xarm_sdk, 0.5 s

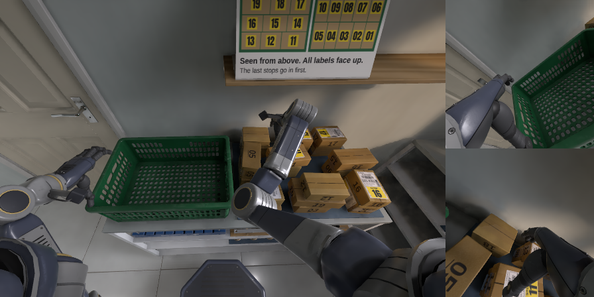R 624 -223 232, -1 0 -100, 100 -8 -1, 96, tips 15 -18 121, 21 111 121, 4 112 122, -13 112 118, -28 110 99. L 384 389 279, 25 -1 -97, -97 0 -25, 96, tips 15 37 106, 21 -130 107, 4 -130 108, -13 -131 104, -31 -125 83. Base. Head 0 50. Camera 114 5 749, 64 0 -77, 0 -100 0
right.set_servo_cartesian([623.7, -222.6, 231.6, -179.6, 0.1, 85.4])
right.set_gripper_position(850)
right.move_thumb(14.7, -18.0, 120.6)
right.move_index(20.9, 111.3, 121.0)
right.move_middle(3.9, 111.5, 122.5)
right.move_ring(-12.6, 111.9, 118.5)
right.move_little(-28.0, 109.6, 98.7)
left.set_servo_cartesian([383.7, 389.0, 279.4, -165.7, -0.3, -90.0])
left.set_gripper_position(850)
left.move_thumb(14.8, 36.5, 106.1)
left.move_index(21.1, -129.8, 106.6)
left.move_middle(3.9, -130.2, 108.1)
left.move_ring(-12.7, -130.9, 104.3)
left.move_little(-30.8, -125.5, 82.8)
base.move(0.0, 0.0, 0.0)
head.move(0.0, 49.9)

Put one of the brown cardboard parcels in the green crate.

right.set_servo_cartesian([620.8, -226.9, 232.3, -179.8, -0.1, 85.3])
right.move_thumb(14.8, -17.7, 120.7)
right.move_index(20.9, 111.6, 121.2)
right.move_ring(-12.6, 112.0, 118.8)
right.move_little(-28.2, 109.7, 98.5)
left.set_servo_cartesian([380.8, 384.8, 282.1, -165.7, -0.1, -90.0])
left.move_thumb(15.2, 36.8, 105.4)
left.move_index(21.0, -129.8, 106.5)
left.move_middle(3.9, -130.2, 108.0)
left.move_ring(-12.6, -131.2, 104.3)
left.move_little(-30.8, -125.6, 82.9)
base.move(11.8, 10.9, 2.2)
